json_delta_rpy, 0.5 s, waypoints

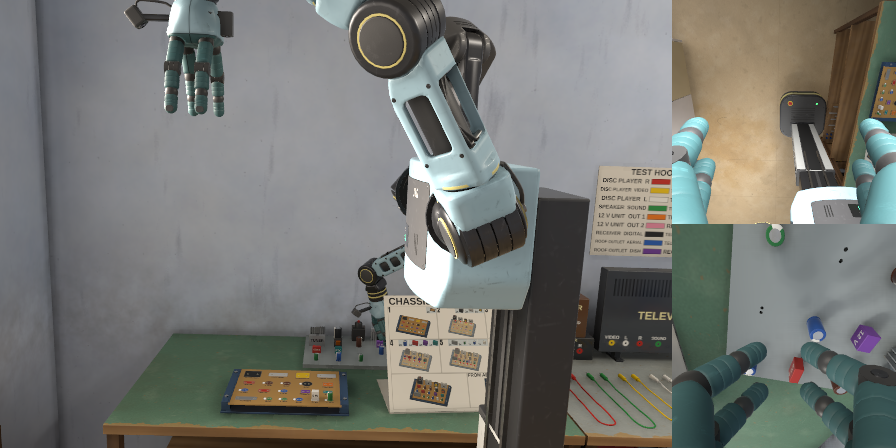R 59 -657 80, -28 -7 -96, 24 -97 0, 25, tips 19 -21 131, 19 21 131, -19 21 131, -19 -21 131. L 460 181 730, 0 0 -100, 0 -100 0, 112, tips 19 66 131, 19 -66 131, -19 -66 131, -19 66 131. Base. Camera 296 959 702, -4 -99 -17, -100 3 3

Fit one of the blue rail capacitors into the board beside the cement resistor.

{"right": {"position": {"x": -37.1, "y": 28.1, "z": -13.9}, "rotation": {"roll": -0.1, "pitch": 0.6, "yaw": -15.2}, "index": {"index_x": 0.0, "index_y": 0.1, "index_z": -0.1}, "middle": {"middle_x": 0.0, "middle_y": 0.1, "middle_z": 0.0}, "ring": {"ring_x": 0.0, "ring_y": -0.5, "ring_z": -0.1}}, "left": {"position": {"x": 0.2, "y": -0.1, "z": 0.0}, "rotation": {"roll": -0.1, "pitch": -0.1, "yaw": 0.0}}, "base": {"forward": 0.2, "left": -0.2, "turn_left": 0.0}}
